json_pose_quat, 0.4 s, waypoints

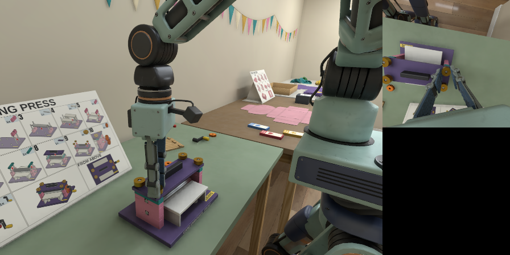R 333 334 929, 0 1 -100, -42 91 1, 26. Base. Camera 43 638 1203, 53 -79 -33, -83 -56 3
{"arm": {"position": [0.333, 0.334, 0.929], "rotation": [0.000, 0.216, -0.976, -0.005], "gripper": 0.026}, "base": [0.000, 0.000, 0.000]}

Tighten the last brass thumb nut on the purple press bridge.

{"arm": {"position": [0.333, 0.334, 0.927], "rotation": [0.001, 0.339, -0.941, -0.005], "gripper": 0.037}, "base": [0.000, -0.001, -0.001]}
